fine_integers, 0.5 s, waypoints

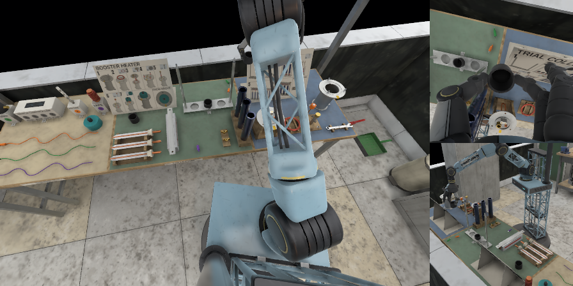R 904 131 1068, 13 10 -99, 43 -90 -4, 49, tips 0 -38 175, 30 95 176, 0 35 178, -30 95 176. Camera 4 210 1688, 47 6 -88, 12 -99 0
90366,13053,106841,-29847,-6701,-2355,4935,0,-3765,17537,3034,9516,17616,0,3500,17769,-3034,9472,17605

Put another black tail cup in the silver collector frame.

88003,26761,105650,-27878,-10689,-2268,3426,0,-2461,17238,3034,9523,17634,0,1491,17262,-3034,9459,17614
